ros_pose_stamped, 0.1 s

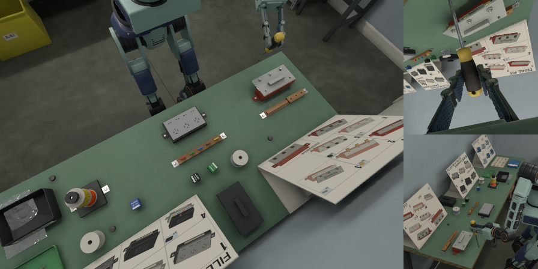R 365 314 180, 85 -39 -36, 41 91 0, 32. Base. Camera 681 -218 701, -26 21 -94, 52 85 5
pose: {position: {x: 0.3650, y: 0.3138, z: 0.1796}, orientation: {x: 0.174, y: 0.806, z: -0.120, w: 0.553}}
gripper: {position: 0.0319}
base: {forward: 0.0000, left: 0.0000, turn_left: 0.000}

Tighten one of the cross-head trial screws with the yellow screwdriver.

pose: {position: {x: 0.3635, y: 0.3168, z: 0.1786}, orientation: {x: 0.156, y: 0.732, z: -0.136, w: 0.649}}
gripper: {position: 0.0240}
base: {forward: 0.0001, left: 0.0000, turn_left: 0.000}
